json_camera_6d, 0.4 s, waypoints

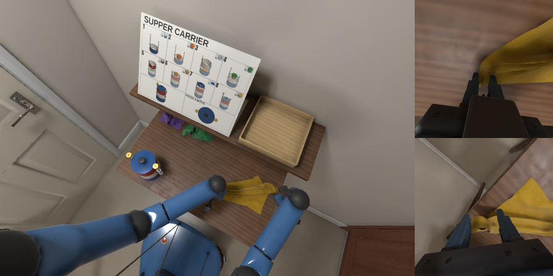R 337 266 927, 8 22 97, -92 39 -1, 50. L 33 273 999, -2 40 92, 84 50 -20, 22. Base. Camera 1037, 2 -40 -92
{"right": {"position": [0.337, 0.266, 0.927], "rotation": [0.379, 0.895, -0.234, -0.922, 0.388, -0.008], "gripper": 0.050}, "left": {"position": [0.033, 0.273, 0.999], "rotation": [0.542, -0.767, 0.344, 0.840, 0.503, -0.202], "gripper": 0.022}, "base": [0.000, 0.000, 0.000]}

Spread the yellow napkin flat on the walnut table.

{"right": {"position": [0.337, 0.266, 0.928], "rotation": [0.379, 0.895, -0.235, -0.921, 0.388, -0.009], "gripper": 0.050}, "left": {"position": [0.031, 0.274, 1.002], "rotation": [0.542, -0.763, 0.351, 0.840, 0.506, -0.198], "gripper": 0.013}, "base": [0.000, 0.000, 0.000]}
